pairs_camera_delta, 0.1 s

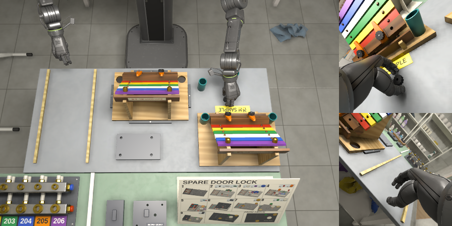R -460 -248 1313, 0 43 90, 20 89 -42, 30, tips 13 18 104, 20 61 105, 5 61 106, -8 34 56, -18 33 50. L 261 -64 1333, -1 34 94, -27 -91 32, 38, tips 13 -14 104, 20 -64 106, 5 -64 105, -8 -34 55, -18 -33 50. Base. Camera 1246, 0 -34 -94

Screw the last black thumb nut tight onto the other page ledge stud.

R: position x=+0 y=+0 z=+0 rotation rx=+0.1 ry=+0.0 rz=+0.0 grip=-1 thumb thumb_x=+0 thumb_y=+0 thumb_z=+0 index index_x=+0 index_y=-1 index_z=+0 middle middle_x=+0 middle_y=+0 middle_z=+0 ring ring_x=+0 ring_y=+0 ring_z=+0 little little_x=-1 little_y=+0 little_z=+0 | L: position x=+0 y=+0 z=+0 grip=-8 thumb thumb_x=+0 thumb_y=-6 thumb_z=+0 index index_x=+0 index_y=+6 index_z=+0 middle middle_x=+0 middle_y=+5 middle_z=+0 ring ring_x=+0 ring_y=+0 ring_z=+0 little little_x=+1 little_y=+0 little_z=-1 | base forward=+0 left=+0 turn_left=+0.0
